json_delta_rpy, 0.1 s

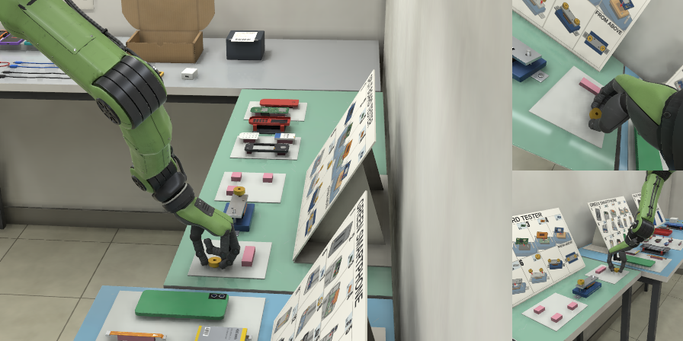R 132 -516 19, 0 0 -100, 7 -100 0, 21, tips 15 27 125, 24 63 126, 7 63 126, -10 40 66. Base. Camera -1255 -899 869, 89 19 -42, 20 -98 -2

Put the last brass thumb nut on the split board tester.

{"arm": {"grip": 0.05, "thumb": {"thumb_x": 0.0, "thumb_y": 4.1, "thumb_z": -2.0}, "index": {"index_x": -0.3, "index_y": -2.1, "index_z": -1.1}, "middle": {"middle_x": 0.0, "middle_y": -0.6, "middle_z": -0.9}, "ring": {"ring_x": 0.0, "ring_y": -0.2, "ring_z": -2.7}}}
